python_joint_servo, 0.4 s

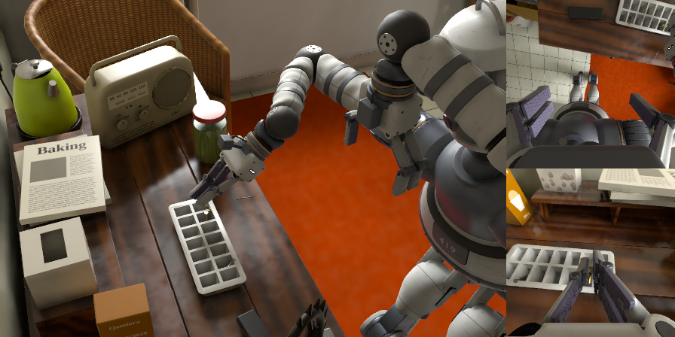R joints 149 94 60 140 -133 -65 -118, 444 -358 83, 78 -10 -62, -11 -99 2, 7. L joints 169 -1 94 68 -38 -109 81, 276 -55 329, 0 0 -100, 0 -100 0, 120. Torso joints 359. Camera 798 413 930, -39 -63 -67, -85 52 1
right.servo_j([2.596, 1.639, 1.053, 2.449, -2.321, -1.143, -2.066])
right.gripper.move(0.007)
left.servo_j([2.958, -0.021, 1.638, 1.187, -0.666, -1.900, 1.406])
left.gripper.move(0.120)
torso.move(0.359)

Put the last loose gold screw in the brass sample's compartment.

right.servo_j([2.548, 1.687, 0.994, 2.453, -2.443, -1.036, -2.077])
right.gripper.move(0.006)
